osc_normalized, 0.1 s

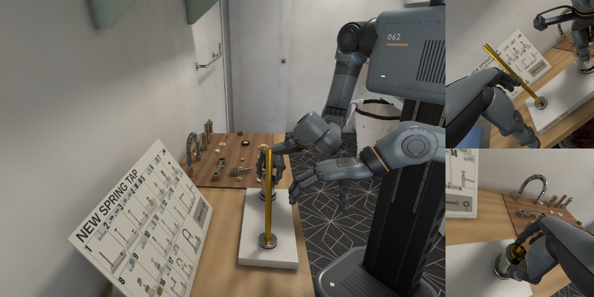R 475 -200 103, 20 3 -98, 16 -99 1, 25, tips 18 17 124, 26 73 125, 6 45 63, -14 43 56. L 540 46 185, 19 -18 -97, -68 69 -26, 96, tips 17 13 122, 29 -106 123, 6 -107 125, -18 -107 121. Base. Camera 983 375 570, -46 -78 -42, -85 53 -6

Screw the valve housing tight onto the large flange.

[0.000, 0.000, 0.000, 0.000, 0.000, 0.000, 0.78, -0.019, -0.044, 0.007, 0.006, 0.051, 0.013, 0.000, 0.000, 0.000, 0.000, 0.000, 0.000, 0.000, 0.000, 0.000, 0.000, 0.000, 0.000, -1.00, 0.000, 0.000, 0.000, 0.000, 0.000, 0.000, 0.000, 0.000, 0.000, 0.000, 0.000, 0.000, 0.000, 0.000, 0.000]
